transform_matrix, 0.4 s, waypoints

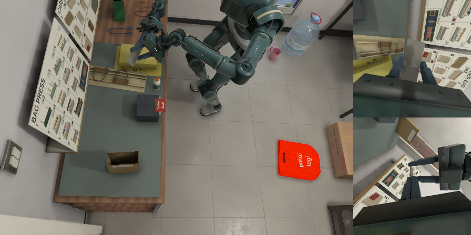R 623 130 291, 63 77 -8, -58 54 62, 0. L 656 181 292, 76 -24 -60, 51 -34 79, 44. Base. Camera 828 885 1259, -23 -34 -91, -94 32 12
right matrix: -0.517 -0.577 0.632 0.623 0.344 0.536 0.771 0.130 -0.783 0.616 -0.079 0.291; gripper: 0.000
left matrix: 0.396 0.512 0.762 0.656 0.908 -0.339 -0.245 0.181 0.133 0.789 -0.600 0.292; gripper: 0.044
base: 0.000 0.000 0.000

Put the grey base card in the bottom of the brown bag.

right matrix: -0.515 -0.579 0.632 0.623 0.344 0.536 0.771 0.130 -0.785 0.615 -0.077 0.291; gripper: 0.001
left matrix: 0.397 0.513 0.761 0.656 0.908 -0.339 -0.245 0.181 0.132 0.789 -0.601 0.292; gripper: 0.059
